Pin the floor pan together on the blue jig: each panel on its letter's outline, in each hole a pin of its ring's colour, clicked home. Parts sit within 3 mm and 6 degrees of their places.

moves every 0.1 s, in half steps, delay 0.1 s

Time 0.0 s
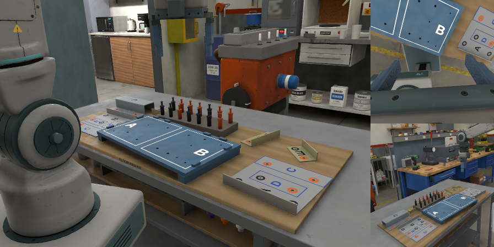C521 R500525433501600500595499468110e441448370

hold
B502500494
B506500479
B511500460
R503500500 B514499449
B513499451
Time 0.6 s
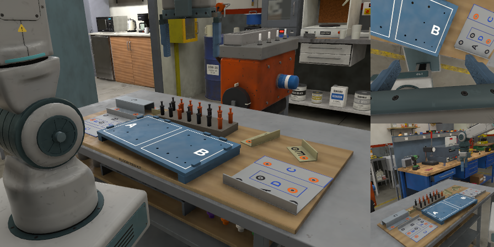C521 R506525430501600500593499462110e442448372

B509500467
hold
R497500500
hold
hold
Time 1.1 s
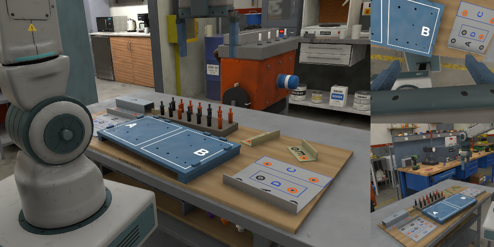C521 R513525427501600500589499455110e445448374

hold
hold
R503508494500494500500
R509522484500484500500
R526548461500464500500
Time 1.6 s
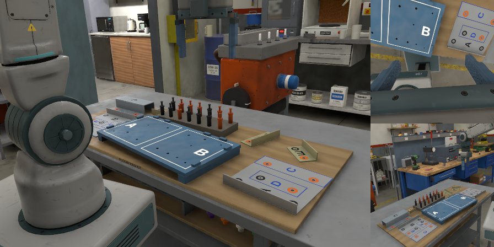C521 R513526427501600500591499458110e445448374

R539572438500442500500
R552590417500420500500
R560596405500408500460
R562598399500402500460
R561598401500404500460
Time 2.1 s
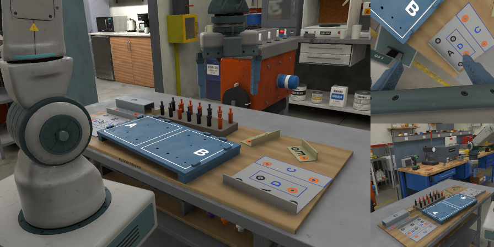C521 R525546408500600500598500517086e451448377

R554598411500414500460
R545598429501430499465
R529596455501456499500
R514592477499478499500
R504572493499492499500
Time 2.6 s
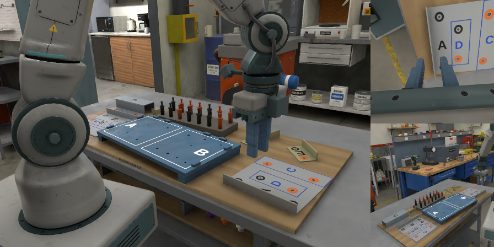C521 R536571390499600501572500570026e470453384

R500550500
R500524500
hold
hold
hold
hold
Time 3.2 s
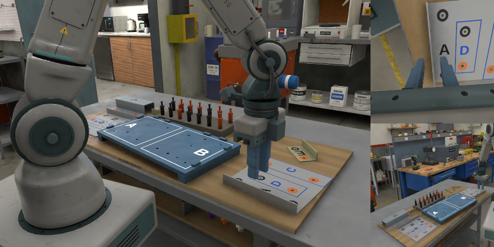C521 R536580390500600500570500571026e478456387

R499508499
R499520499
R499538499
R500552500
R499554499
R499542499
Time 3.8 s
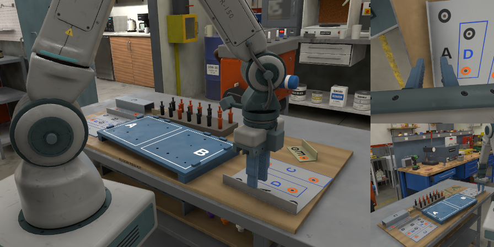C521 R536587390500600500570500571026e483458389

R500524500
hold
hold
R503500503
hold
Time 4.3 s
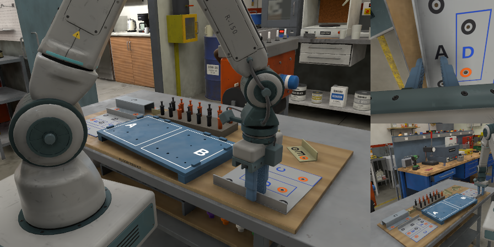C521 R535593390500600500570500571026e487461389

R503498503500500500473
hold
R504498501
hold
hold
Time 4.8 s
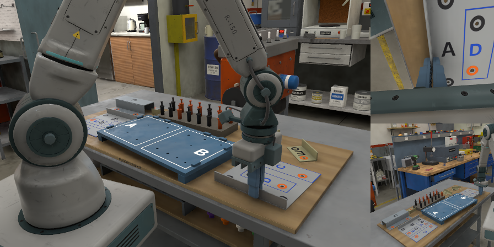C521 R535593390499600500569500572002e487461389

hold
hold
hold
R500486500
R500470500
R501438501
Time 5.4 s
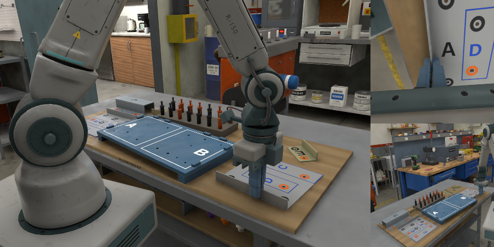C521 R536592390499600500570501571002e487461389

R501410501501500499500
R499396501
R493402504501504499500
R481430520501510499500
R463460539500518500500
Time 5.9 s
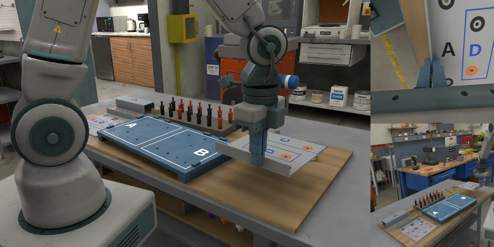C521 R535572390500600499571500570002e471453384

R437484564501530501500
R419494583501540501500
R405498592503546500500
R401500596501546499500
R401498596503548500500
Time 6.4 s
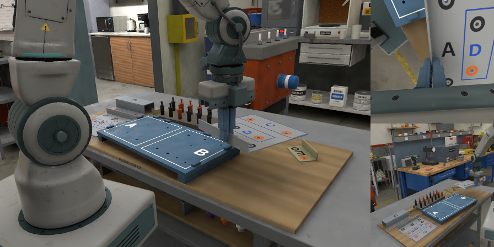C521 R519567406500600499588501548002e458450383

R402498597503548500500
R404498596501548501500
R404498596500548500500
R404498596501548499500
R404498596503548500500
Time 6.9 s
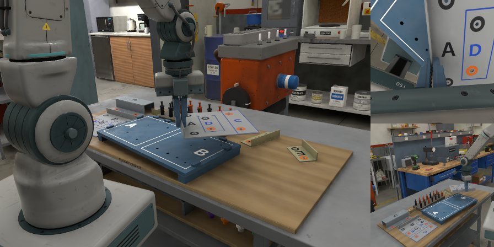C521 R494567431500600500600501508002e451449383

R402500597503548500500
R404500599503548500500
R404498599501548499500
R404498596500548500500
R404498596500548500500
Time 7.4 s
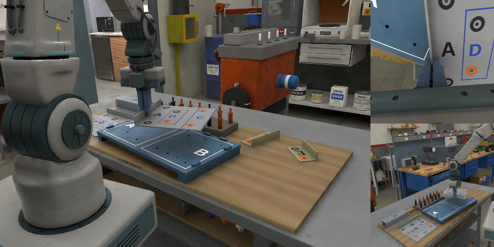C521 R469567456500600501594500466002e449450393

R406500596501546499500
R415500587501542499500
R426506573501538499500
R450526549501526499500
R474546528501514499500
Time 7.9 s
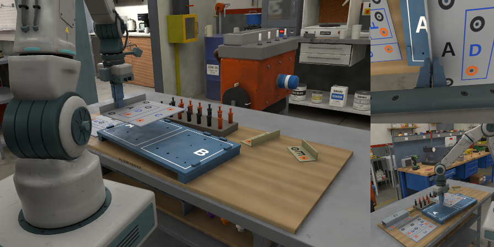C521 R446567479500600501574500433002e446455409

R492556509500506500500
R499552501
R501534499
hold
hold
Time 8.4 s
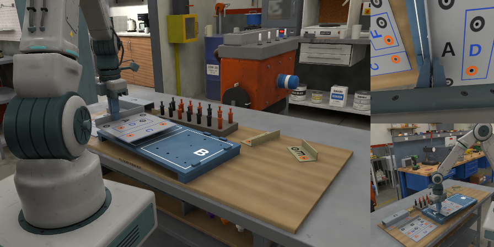C521 R442579482500600502569501428002e445459419

hold
hold
R501500501
R503504506497500497500
R505510515
R508516524
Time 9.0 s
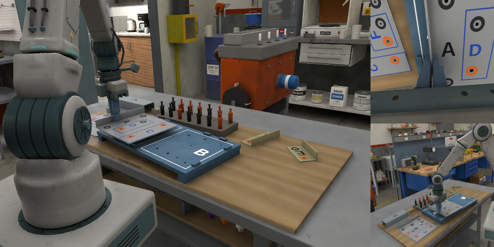C521 R443580483500600501569501428002e445460419

R509518528
R509518528500500497500
R508516524
R505512518
R503506511
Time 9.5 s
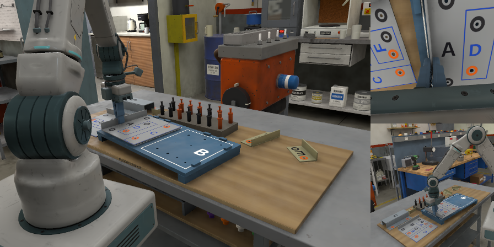C521 R444585489501600501570500428002e445464426

R502502507
hold
R500500503
hold
R500502500500498500512
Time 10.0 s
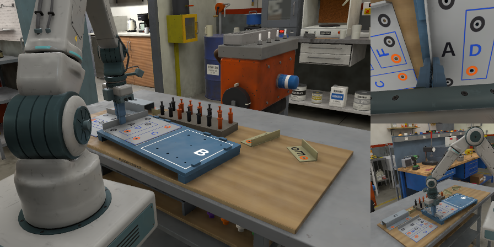C521 R445586491501600501569500428002e446465428

hold
hold
hold
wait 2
R500486500
R500470500
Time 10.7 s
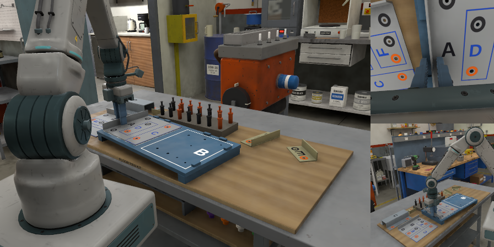C521 R445586491501600501570500429014e446466428

R499448504500496500500
R499438510500490500500
R494454527499470501500
R490478546499446501500
R483500567499424501500
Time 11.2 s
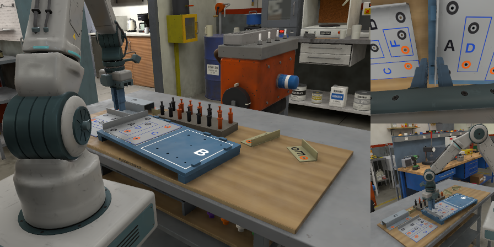C521 R444574495501600501580500439014e446463424

R482508580500410500511
R481512584501402501500
R481516584501400501500
R481516584501402501500
R480516583500404500500
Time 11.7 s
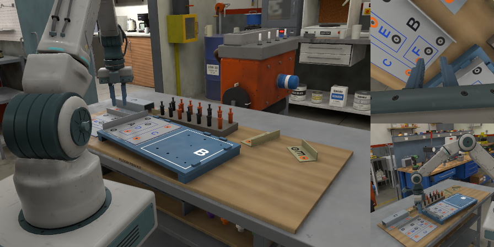C521 R439577515500600500599500516025e451474437

R481516578500408500500
R485516568500418500500
R490512548501442501500
R494506527501466501500
R497502511
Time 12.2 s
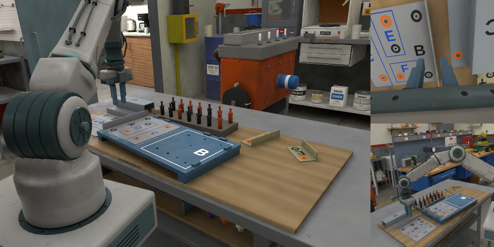C521 R435580532500600500567500574025e454490451

R499500504500496500500
hold
hold
hold
hold
R501508499
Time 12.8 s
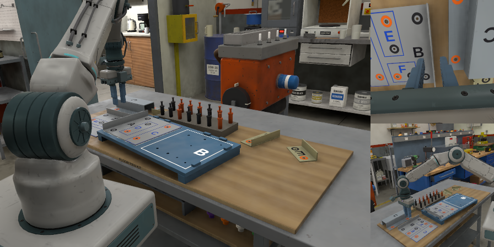C521 R435580533500600500565500576025e454492452

R501518499
R501540499
R500554500
R501556499
R500542500
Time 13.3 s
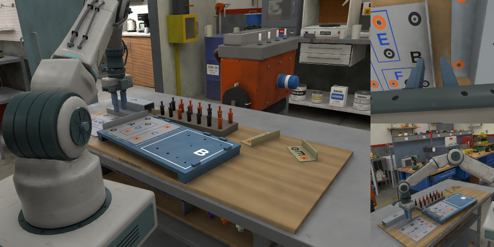C521 R435589532500600500565500576025e454494454

R500524500
R499510499
hold
hold
hold
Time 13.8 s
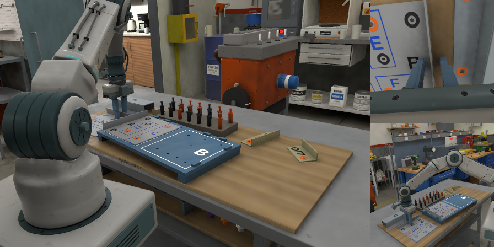C521 R435593532500600500565500576025e454497455

R500500500501500499474
hold
hold
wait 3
R500486500
R500470500
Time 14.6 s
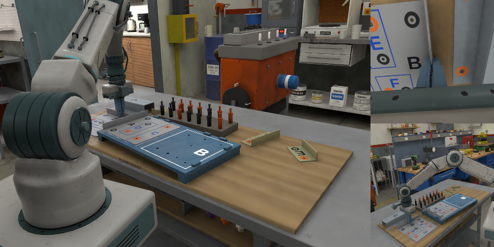C521 R435593532501600500565499576002e453496455

R500436500
R500408500499500501500
R501394499
R504402493499502501500
R515428478499510501500
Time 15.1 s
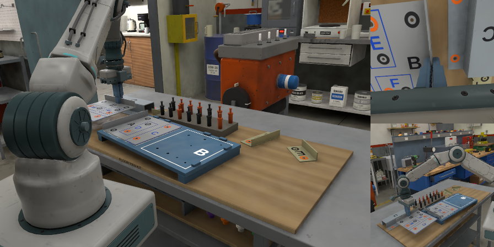C521 R435577532501600501564499576002e453489451

R529456455499520501500
R549482425499532501500
R564492404499542501500
R572496389497548500500
R573498385497550500500
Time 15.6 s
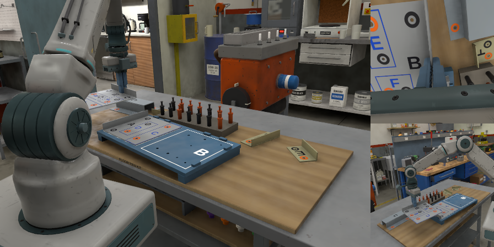C521 R444567519500600501579499561002e457475438

R575498383497550500500
R576498385499550501500
R576496385499550501500
R576498385499550501500
R575498383499550501500
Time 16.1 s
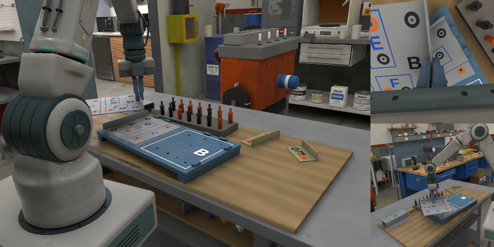C521 R463567490501600501598499521002e459460416

R576498385499552501500
R575496386499552501500
R575496386499550501500
R573498385499550501500
R573498385499550501500
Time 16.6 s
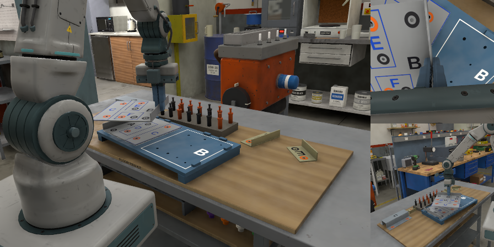C521 R483567460501600501597500476002e457452397

R575498386499550501500
R572498389499550501500
R565502402499544501500
R553508418500536500500
R535530448500524500500
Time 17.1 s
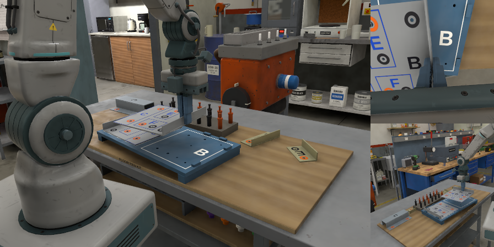C521 R501567432500600500577500437002e455450386

R518550473500512500500
R507558493
R501548499
R499526501
R499510501
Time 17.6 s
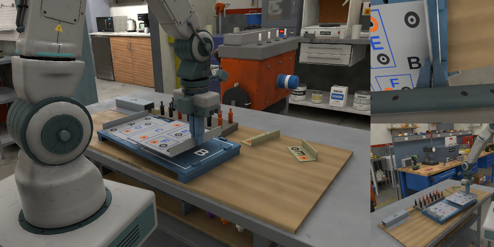C521 R506578424501600499570499428002e462452390

R499500501
hold
hold
R501500501
R506504503
R514510505
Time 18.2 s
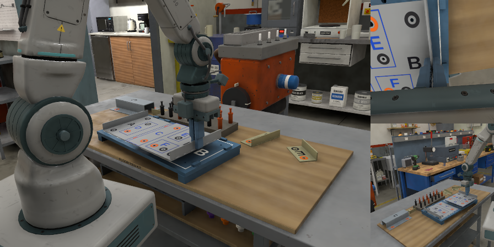C521 R506580424501600499570499429002e463452391

R521516506503500503500
R526520508
R527520506
R521516506
R516512504
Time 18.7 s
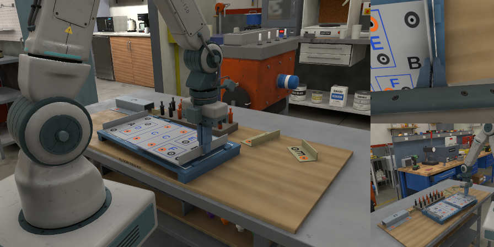C521 R511584426500600500570500429002e470455395

R510506501
R507502501
R504500501
hold
hold
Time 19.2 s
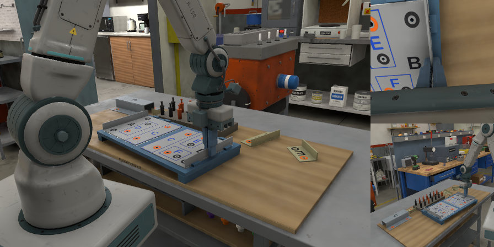C521 R514586427500600500570500429002e472456397

R500502500500500500512
hold
hold
hold
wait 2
R500486500
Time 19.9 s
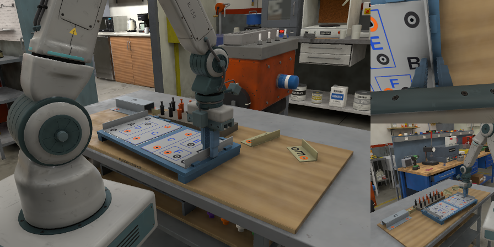C521 R514586427500600500570500429014e473456397

R500470500
R500440500
R499420504500502500500
R492424517500506500500
R481448534499512501500
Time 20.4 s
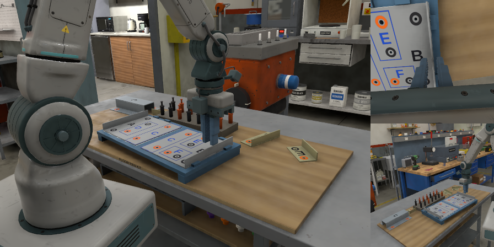C521 R514576427500600500570500428014e465453391

R466478567499522501500
R454494595500532500540
R442506613500538500540
R438508621500540500540
R437510622500540500532
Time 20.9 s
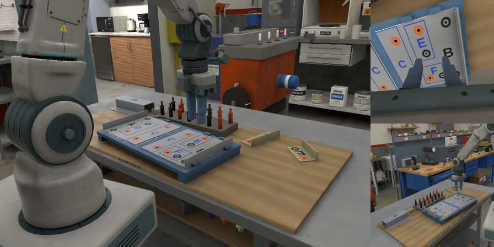C521 R505569445500600500553500415047e461453395

R440510622500542500500
R440510622500542500500
R438510623500542500500
R437510622500542500500
R437510622501542501500
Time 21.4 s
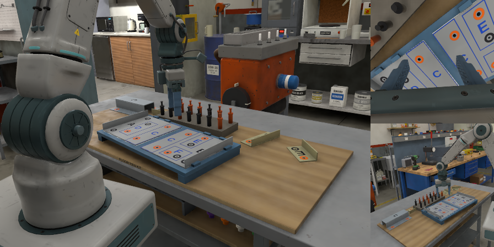C521 R489571476500600499519499402079e460459414

R440510622503542500500e485546577
R440510622501542499500
R440510622500542500500
R438512623500540500500
R440512622500540500500
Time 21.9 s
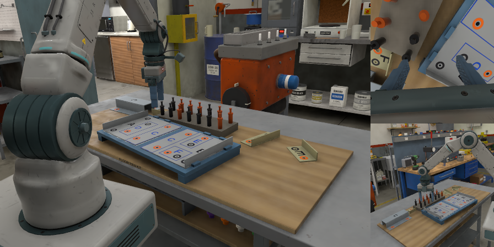C521 R473574508500600499482499402079e455471434

R440512622501540499500
R440510622503542500500
R441510620503540500500
R450508605500534500500
R460508586500528500500
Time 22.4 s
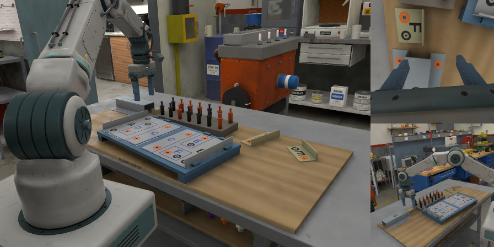C521 R458577539500600500449500414079e446495455

R472506562503522500500
R484502537503514500500
R493500519
hold
hold
